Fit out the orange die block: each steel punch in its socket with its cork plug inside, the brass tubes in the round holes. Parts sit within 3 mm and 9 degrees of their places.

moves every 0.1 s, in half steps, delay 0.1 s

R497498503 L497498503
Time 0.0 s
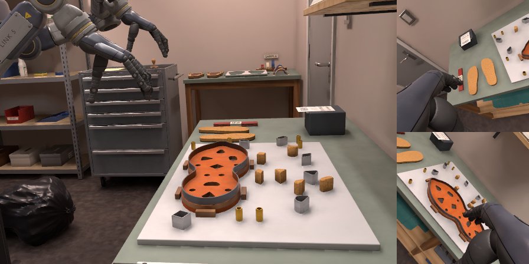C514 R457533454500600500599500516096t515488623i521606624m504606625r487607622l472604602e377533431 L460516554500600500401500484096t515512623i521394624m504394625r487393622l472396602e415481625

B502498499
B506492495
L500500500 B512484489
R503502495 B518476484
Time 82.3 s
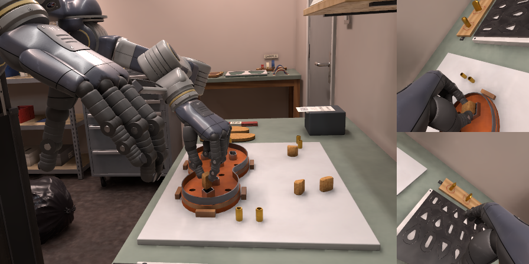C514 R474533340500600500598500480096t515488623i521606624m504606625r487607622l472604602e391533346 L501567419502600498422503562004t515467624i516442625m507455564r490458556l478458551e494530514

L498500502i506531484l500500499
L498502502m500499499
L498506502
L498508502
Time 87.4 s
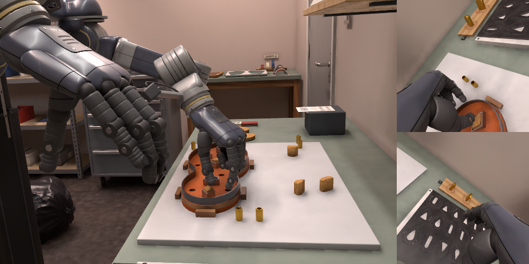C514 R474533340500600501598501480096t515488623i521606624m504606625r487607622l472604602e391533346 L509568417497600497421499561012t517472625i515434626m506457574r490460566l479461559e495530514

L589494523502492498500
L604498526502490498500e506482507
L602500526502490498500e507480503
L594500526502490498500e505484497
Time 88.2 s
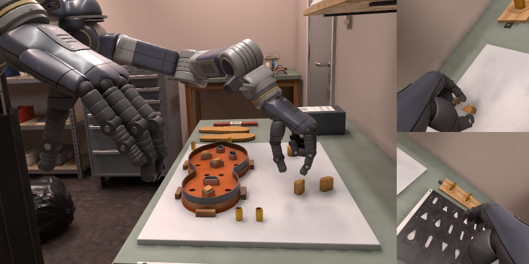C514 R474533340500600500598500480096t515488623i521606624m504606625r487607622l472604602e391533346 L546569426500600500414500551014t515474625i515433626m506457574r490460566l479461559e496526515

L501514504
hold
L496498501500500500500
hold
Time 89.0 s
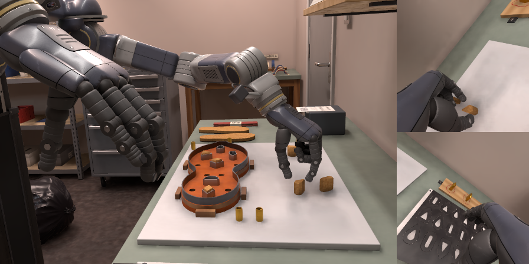C514 R474533340500600500598500480096t515488623i521606624m504606625r487607622l472604602e391533346 L547573427500600500414500551014t515474625i515433626m506457574r490460566l479461559e495528514

L498512502t500494500i500505500
L498508502t500493500
L498504502t500493500i500506500
Lt500493500i500506500
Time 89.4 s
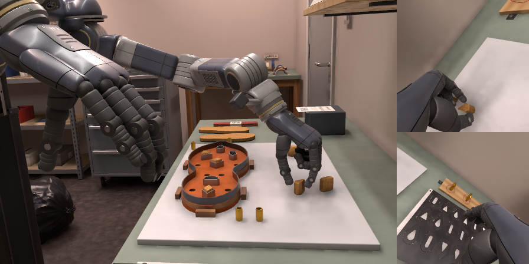C514 R474533340500600500598500480096t515488623i521606624m504606625r487607622l472604602e391533346 L547576427500600500414500551007t515469625i515437626m506457574r490460566l479461559e495529514

Lt500494500i501506500
Lt500496499i500503499
Lt500492497i501507497m500500499r500500499l500500499
L498498502t501488495i502511496m500500497r500500497l500500497
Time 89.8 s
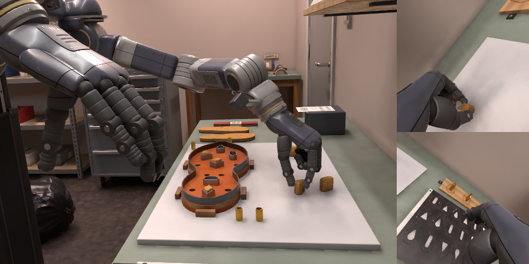C514 R474533340500600500598500480096t515488623i521606624m504606625r487607622l472604602e391533346 L547576427500600500414500551004t515466626i515439626m506456574r490460566l479461559e495529514

L498484502t501487495i502512496
L497466503i502512496m500500497r500500497
L495454507500498500500m500500497r500500497l501499498e507478505
L489452517500496500500m500500497l501499498e509474512
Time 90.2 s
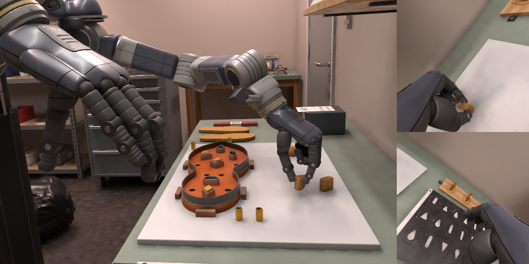C514 R474533340500600501598500480096t515488623i521606624m504606625r487607622l472604602e391533346 L546571427500600500414500551002t515465624i516440625m506456571r491460563l479461557e496526515

L478466540500488500500m500500497r500500497l501499498
L465482565500478500500m500500497r500500497l500500498
L452492589500470500500
L445498601500466502500m500500497r499499498l500500498
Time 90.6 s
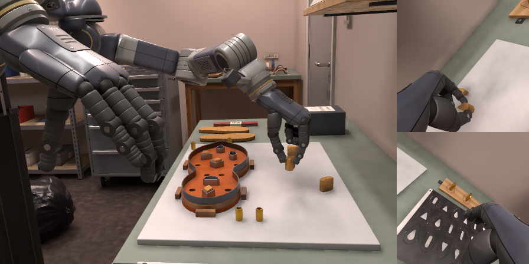C514 R474533340500600501598500480096t515488623i521606624m504606625r487607622l472604602e391533346 L541565437500600500408501540002t515465624i516440625m507456567r491460559l479460554e495527526

L442500605500464502500e479518572
L440500608500462500500m500500497r499499498l500499498e475516571
L440500608500462500500e470520566
L442502605502464502500e467522563
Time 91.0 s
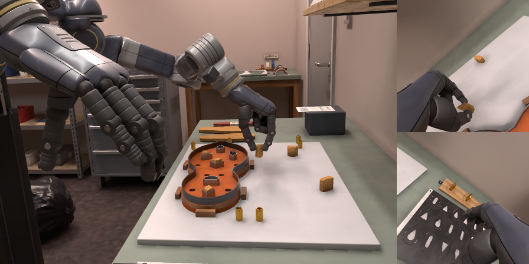C514 R474533340500600501598500480096t515488623i521606624m504606625r487607622l472604602e391533346 L528565460501600499401501513002t515465624i516440625m507456564r490459557l479459552e489531543

L445502602502466502500t502488496m500499499r500498499l500499499e464522557
L448500596500466502500e463520553
L454502580500472502500e466516542
L465506563502478502500e471512533
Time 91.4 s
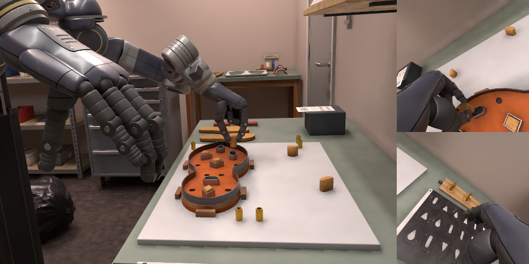C514 R474533340500600501598500480096t515488623i521606624m504606625r487607622l472604602e391533346 L516565481501600499401501487003t515465624i516440625m507455563r490458556l478458551e481536555

L477508544502484502500
L485510526500490502500
L490508512
hold
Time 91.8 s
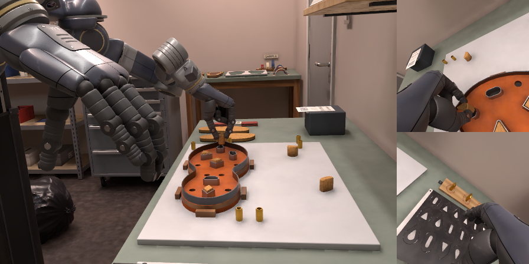C514 R474533340500600500598500480096t515488623i521606624m504606625r487607622l472604602e391533346 L512567489500600499403500477003t515465624i516440625m507455563r490458556l478458551e476538558

hold
L496500501505498495500t502485495i502516494
L494502501508496488500t503475490i504525489m500500501r500500501l500501501
L496502499t504467485i506532484
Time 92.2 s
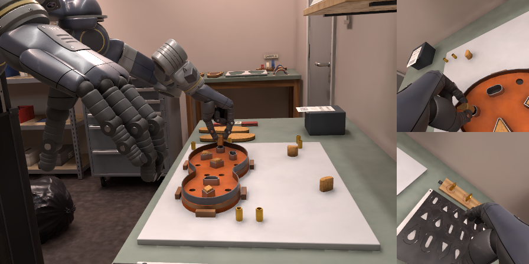C514 R474533340500600500598500480096t515488623i521606624m504606625r487607622l472604602e391533346 L511567489503600502403503476003t515465624i516440625m507455563r490458556l478458551e477538557

L498502500i506532484r500499500
L498504502t505468485i504532483l501500500
L498508502m500500499
L498508502
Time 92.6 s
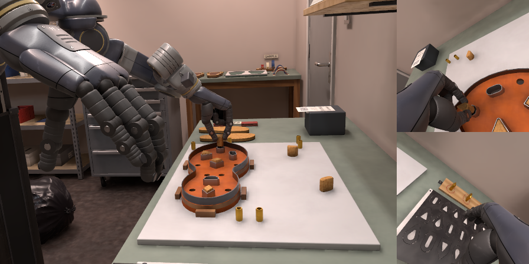C514 R474533340500600500598500480096t515488623i521606624m504606625r487607622l472604602e391533346 L511568489505600503403506475002t514464624i516441625m507455564r490457556l478459552e477538557

L498508502
L498508502
L498510502
L498512502500500500500
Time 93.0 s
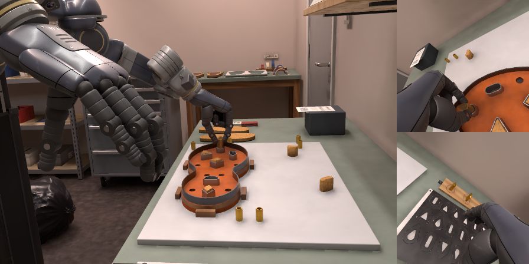C514 R474533340500600500598500480096t515488623i521606624m504606625r487607622l472604602e391533346 L511569489506600503403506475002t514464624i516440625m507455563r490457556l478459551e477539557

L498514502
hold
hold
hold
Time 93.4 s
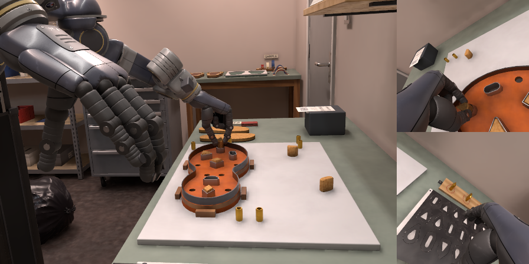C514 R474533340500600501598500480096t515488623i521606624m504606625r487607622l472604602e391533346 L511570489506600503403506475002t515464624i516441625m507455563r490457556l478459551e476539557

L499512504t506467485l500499499
L499516504
L497518505
L498518502
L498512502
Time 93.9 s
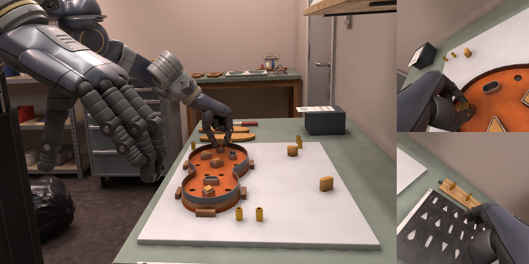C514 R474533340500600501598500480096t515488623i521606624m504606625r487607622l472604602e391533346 L511572489506600503403506475002t516465624i516441625m507455563r490457556l478458551e476540558

L497514503t503475489i504524489
L498508502t501491497i501509497
L498502502t500501500i499499500e504494501
L498500502t499502500i498498500
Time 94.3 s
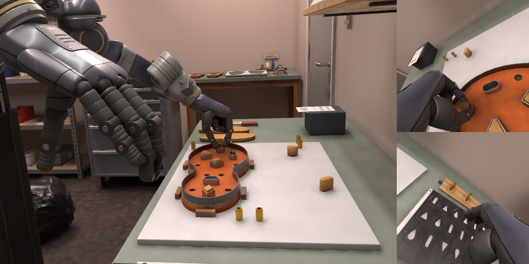C514 R474533340500600500598500480096t515488623i521606624m504606625r487607622l472604602e391533346 L511572489506600503403506475003t517465624i517440625m507455563r490457556l478458551e476540558

L498498502t500503500i500497500
L497494503498500500500t500504500i500497500
L497490503496500501500t500506500i500495500m500501505r500502503l500502503
L498480502494500501500t499504500i499497500m500501504r500501503l500501503
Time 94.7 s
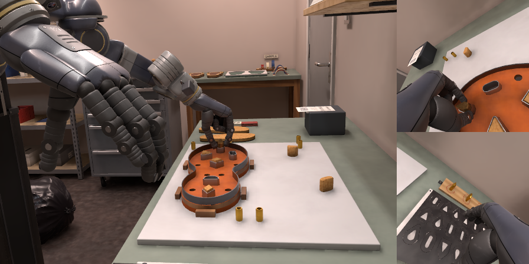C514 R474533340500600500598500480096t515488623i521606624m504606625r487607622l472604602e391533346 L511571489505600502403505475009t516469624i516436625m507455563r490457556l478458551e476539558

L500470502495500503500i499499500m500502508r500502506l501502506
L505470505495500503500m500500503r500501503l500501503
L512476510493500504500i500501500m500500502l501502504
L521488514495500503500m500500502r500500502l501501503
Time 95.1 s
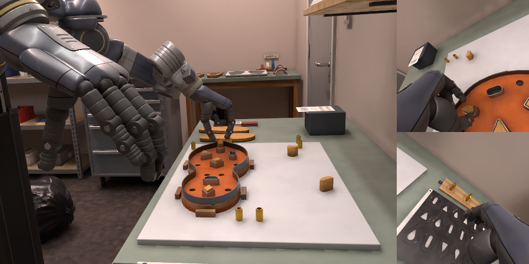C514 R474533340500600500598500480096t515488623i521606624m504606625r487607622l472604602e391533346 L512566490503600498403502475012t515472624i515434625m507457569r490459561l478460556e475538559

L526500515497500503500m500501504r500500503
L517508511r500500502
L505512505r500500502l500500501
L500514502m499499501l500500501e495502505
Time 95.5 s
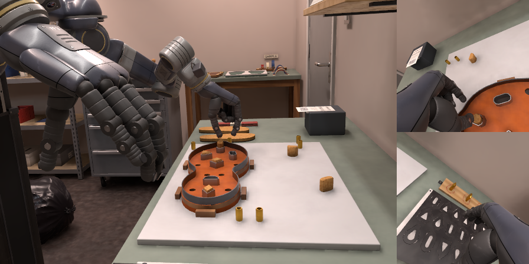C514 R474533340500600500598500480096t515488623i521606624m504606625r487607622l472604602e391533346 L517566492501600495403500475011t515472624i515434625m507458573r490459564l479461559e474539561

L498516502m499499501r500500502e495502505
L498520502r500501501e493506504
L498528502500500500500m500499501r500501501e491510504
L500532502
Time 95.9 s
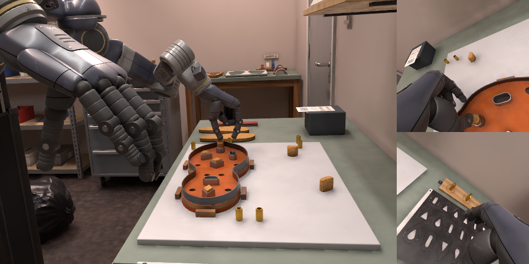C514 R473532340500600500598500480096t515488623i521606624m504606625r487607622l472604602e391533346 L516568492501600495403500475011t513472624i515434625m506457573r490460566l479461560e473539562

L500534502
L500530502
L498526502t503500501
hold
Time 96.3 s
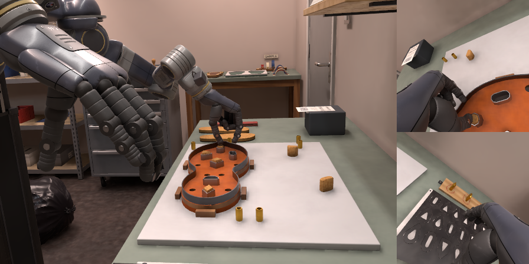C514 R473532340500600501598500480096t515488623i521606624m504606625r487607622l472604602e392533346 L517571492501600494403500475011t513472624i515434625m506456574r490460566l479461560e472540562

L500526502
Lt504502502
hold
L500524500t504503502
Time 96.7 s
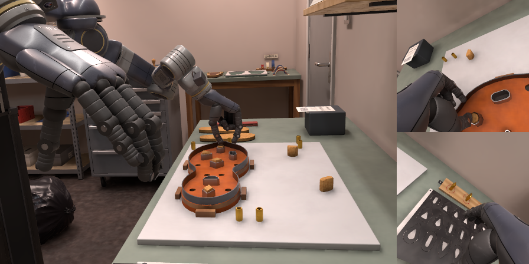C514 R473532340500600500598500480096t515488623i521606624m504606625r487607622l472604602e392533346 L516571492501600494403500475010t514471624i515434625m506456574r490460566l479461560e471540562

L500512500
L502498498
L506488488502506498500t504504501
L513482477502514498500
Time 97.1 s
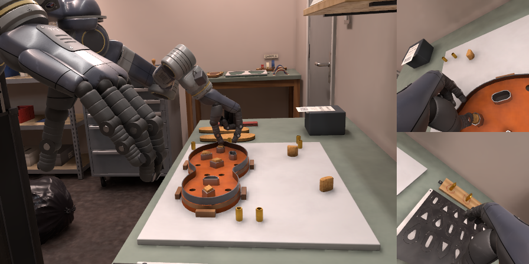C514 R474533340500600500598501480096t515488623i521606624m504606625r487607622l472604602e392533346 L517570492500600495403499476013t517473625i515434625m506456574r490460566l479461560e473540561

L529484455502530498500t499500499
L544490433502544498500t497498499e537470475
L559496415502556500500e544466466
L568498403502562500500e547468455
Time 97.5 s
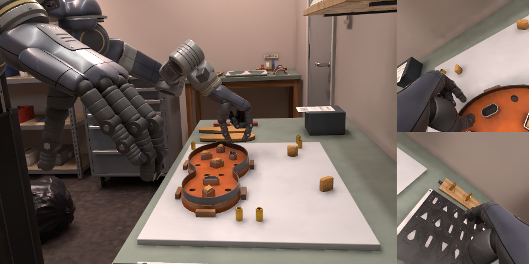C514 R474532340500600500598500480096t515488623i521606624m504606625r487607622l472604602e391533346 L525568480500600497400500502013t516473625i515434625m506456574r490460566l479461560e481534556

L573498397500566498500e545470447
L571498398500566498500
L571496398500566498500
L569498398500566498500
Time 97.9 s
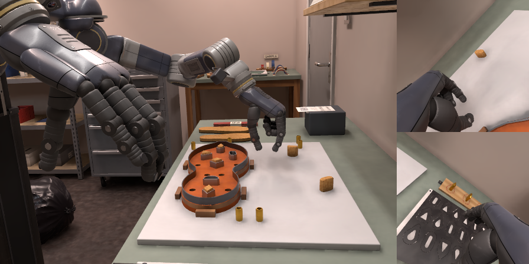C514 R474533340500600500598500480096t515488623i521606624m504606625r487607622l472604602e391533346 L541568457498600499413499550012t515472625i515434625m506456574r490460566l479461560e491527541

L563498408499560496500
L557498417499554496500
L552500429499548496500
L544504439497540497500
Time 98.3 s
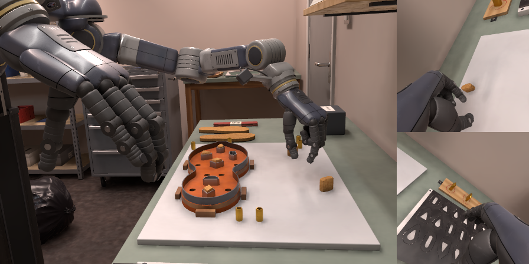C514 R474533340500600500598500480096t515488623i521606624m504606625r487607622l472604602e391533346 L556568437499600501443499582012t515472625i515434625m506456574r490460566l479461560e497523519

L529514457498528498500
L511522477500516498500
L503520493
hold
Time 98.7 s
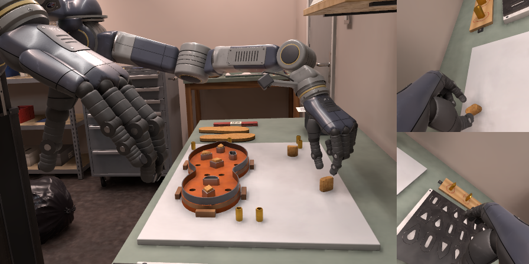C514 R474533340500600501598500480096t515488623i521606624m504606625r487607622l472604602e391533346 L561571429500600501459499591012t515472625i515434625m506456574r490460566l479461560e496522507

L499500504498500500500
hold
hold
L497506503
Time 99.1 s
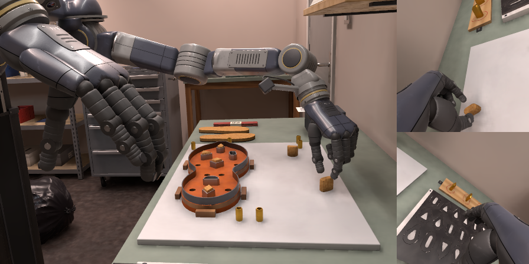C514 R474533340500600500598500480096t515488623i521606624m504606625r487607622l472604602e391533346 L561572429499600500459500591012t515472625i515434625m506456574r490460566l479461560e496522507

L497514503
L499516504
L498512502t500496500i500504500
L497508503t500495500i500505500
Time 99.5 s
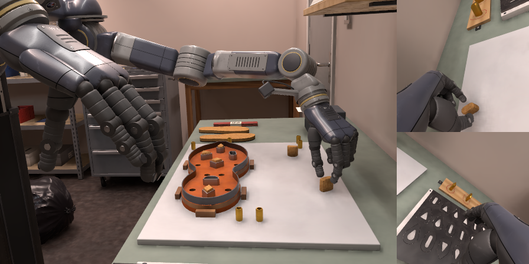C514 R474533340500600500598500480096t515488623i521606624m504606625r487607622l472604602e391533346 L562575429500600500459500591012t515472625i515434625m506456574r490460566l479461560e496523506

Lt500495500i500505500
Lt500495500i501506500
Lt500495500i501505500
L498500502t500495500i501506500
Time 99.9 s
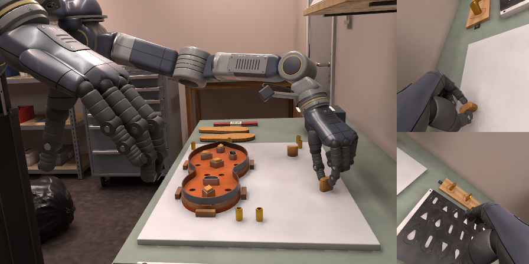C514 R474533340500600500598500480096t515488623i521606624m504606625r487607622l472604602e391533346 L561576429500600500459500591003t515466625i516440626m506456574r490460566l479461560e496524506

Lt500497499i500504499
Lt501493497i501508497m500500498r500500498l500499498
L497496503t501488495i502512495m500500497r500500497l501500497
L497482503i502511496m500500497
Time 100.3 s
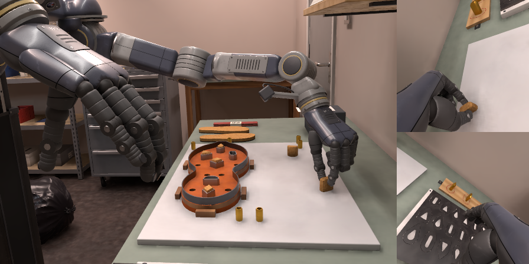C514 R474533340500600500598500480096t515488623i521606624m504606625r487607622l472604602e391533346 L561576429500600500459500591002t515466624i516442626m506456573r490460565l479461559e496524506

L497464505t501487496i502511496m500500497r500500497l501500497
L492454508500496500500m500500497r500500497e508478519
L485452516500490500500t501488497m500500497l500500498
L471466535500478500500m500500497r500500497l500500498
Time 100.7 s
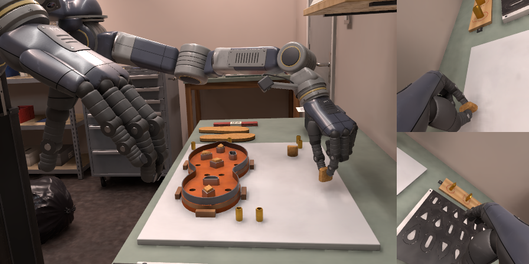C514 R474533340500600501598500480096t515488623i521606624m504606625r487607622l472604602e391533346 L560568430500600500457500590001t515465624i516442626m506456570r490460561l479461555e497520511

L456484551500466500500
L442494562500456500500m500500497r500499497l500499498
L432496571498448500500
L423498579498444502500
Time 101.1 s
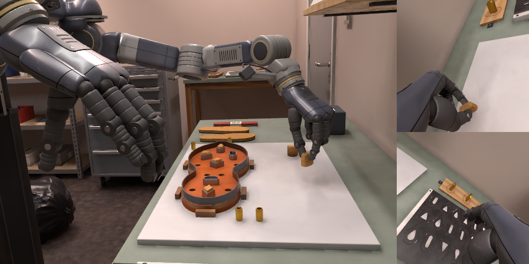C514 R474533340500600501598500480096t515488623i521606624m504606625r487607622l472604602e391533346 L550565442501600500433500574001t515465624i516442626m506456566r491460558l479460553e495523533

L418500584500438502500t502488496m500500497r499499498l500499498e476508575
L417498588500434502500e475508563
L419498588500436502500e476512548
L424500581500442502500m500499499r500498499l500499499
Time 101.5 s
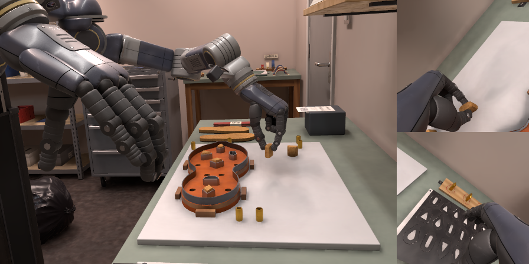C514 R474533340500600501598500480096t515488623i521606624m504606625r487607622l472604602e391533346 L533565460500600499407501536001t515465624i516442626m506456563r490459556l478459551e489526548

L435502568500450502500
L451506554502462502500
L467510536502474502500
L480510521500484502500
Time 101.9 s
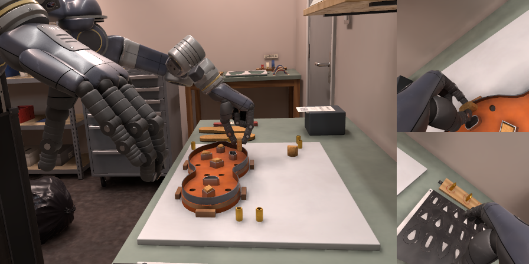C514 R474533340500600501598500480096t515488623i521606624m504606625r487607622l472604602e391533346 L520566474501600499400501502001t515465624i516442626m506455563r490457556l478458550e485530552

L490506510
hold
L498500500502500502500
hold
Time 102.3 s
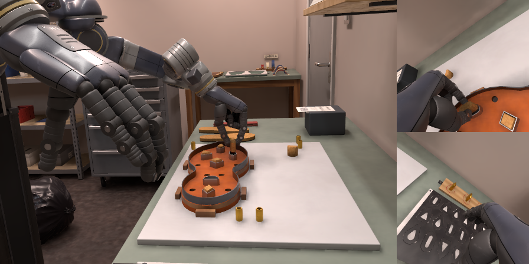C514 R474533340500600500598500480096t515488623i521606624m504606625r487607622l472604602e391533346 L519567475500600499400500497001t515465624i516442626m506455563r490457556l478458550e485531552

hold
L497500503501496496500t502485495i502515494r500500501l500500501
L495500503502494491500t503475490i504525489m500500501e505494497
L495500503501496494500t504468485i506532484
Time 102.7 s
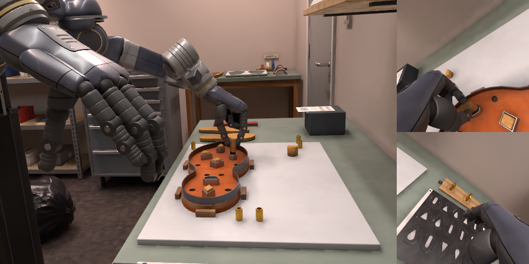C514 R474533340500600500598500480096t515488623i521606624m504606625r487607622l472604602e391533346 L518567475502600500400502495001t515465624i516442625m506455563r490457556l478458551e485530551

L497500503t505468484i507532483
L498504502t505468484i506532483r500500499
L498508502m500500499
L498508502
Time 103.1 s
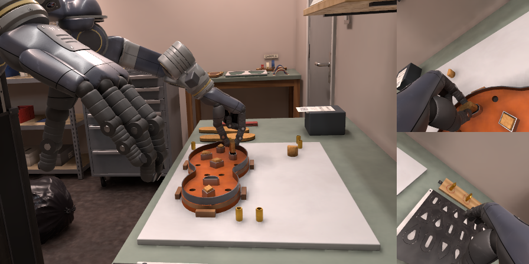C514 R474533340500600500598500480096t515488623i521606624m504606625r487607622l472604602e391533346 L518568475504600500400504494000t515464624i516442625m507455564r490457556l478458551e485531552

L498506502
L498508502
L498510500
L498510502
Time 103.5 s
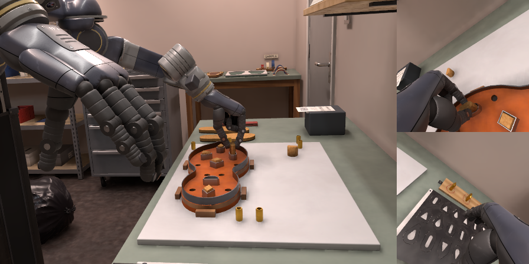C514 R474533340500600500598500480096t515488623i521606624m504606625r487607622l472604602e391533346 L518569475504600500400504494000t515463624i516442625m507455563r490457556l478458551e485532552

L498512502
hold
hold
L498512502
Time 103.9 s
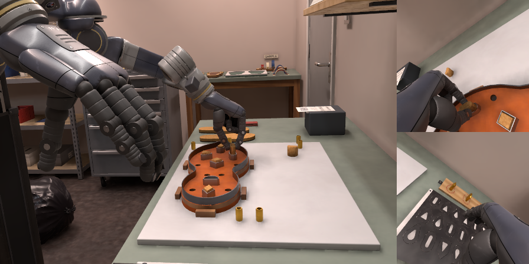C514 R474533340500600500598500480096t515488623i521606624m504606625r487607622l472604602e391533346 L518570475504600500400504494000t515463624i516442625m507455563r490457556l478458551e484532552

L498518502
L498520502
L498522502
L498522502
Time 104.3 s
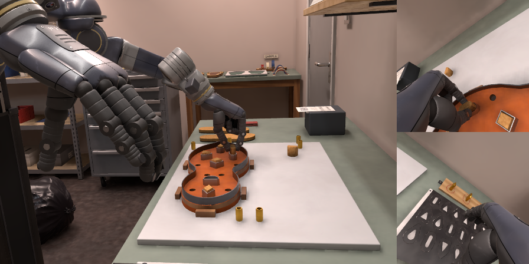C514 R474533340500600500598500480096t515488623i521606624m504606625r487607622l472604602e391533346 L518571475505600500400505494000t515463624i516442625m507455563r490457556l478458551e484533552

Lt503476490i505525488
L497510503t501492497i501509497
L497502503t500501500i500499500
L498500502t500502500i500498500
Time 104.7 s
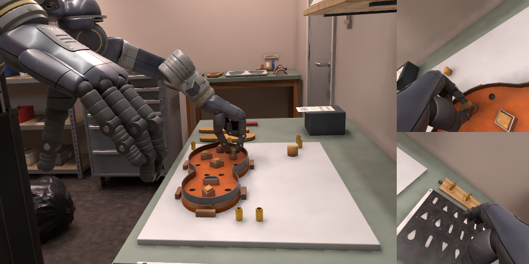C514 R474533340500600501598500480096t515488623i521606624m504606625r487607622l472604602e391533346 L518572475504600500400504494001t515464624i516441626m507455563r490457556l478458551e484533552

L498498502t500503500i500497500
L497494503t500504500i499497500
L497490503498500500500t500505500i499496499m500501505r500500503l501502503
L498480502497500503500i499497500m500501504r500501504l500501503
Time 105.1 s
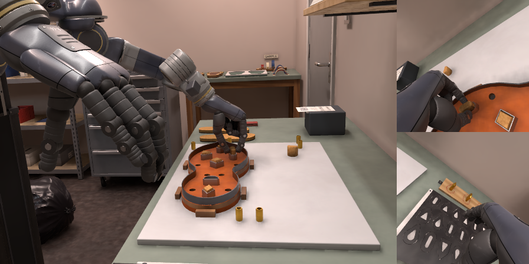C514 R474533340500600500598500480096t515488623i521606624m504606625r487607622l472604602e391533346 L518571475504600500400504494007t515468624i515438626m507455563r490457556l478458551e484533552

L500470502495500503500i500498500m500501508r500502507l500501504e505484505
L505470503495500503500m500500504r500501504
L511476504495500503500m500499504r499499504l501502504
L519488504m500500502r500500502
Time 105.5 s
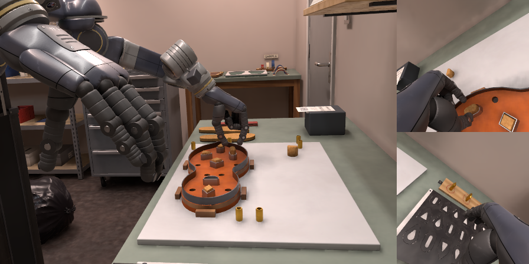C514 R474533340500600500598500480096t515488623i521606624m504606625r487607622l472604602e391533346 L519566476501600497400501494010t515471624i515435626m507456570r490459562l478460556e485530553

L524498505498500500500m500500502r500500502l501501503
L515506505m499500502
L505512503m499500502r500501501
L500516502r500501501l500500501
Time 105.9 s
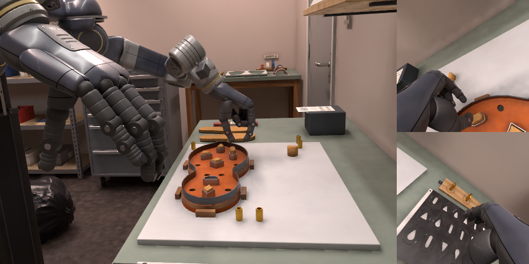C514 R474533340500600500598500480096t515488623i521606624m504606625r487607622l472604602e391533346 L523566476500600495400500494011t515471624i515435626m506456572r490459565l479461559e484531554

L498518500m500500502
L498518500r500500501
L498520502t500500501
L499528504
